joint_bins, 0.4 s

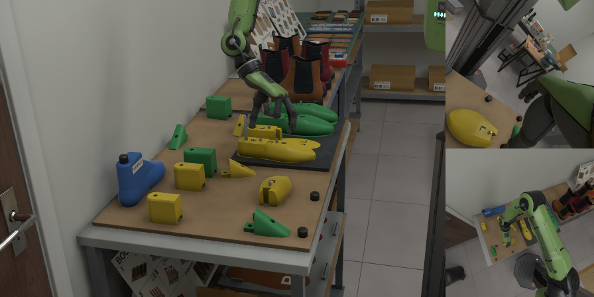R joints -57 129 102 42 18, 387 -303 214, 23 12 -97, -47 89 0, 88, tips 15 -5 125, 23 98 125, 6 99 125, -10 40 66. Torso joints 869. Base. Camera 1220 715 746, -51 -76 -41, -81 58 -7

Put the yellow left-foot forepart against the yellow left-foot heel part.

125 129 129 122 126 235 128 128 128 128 128 128 128 128 128 128 128 128 96 128 128 128
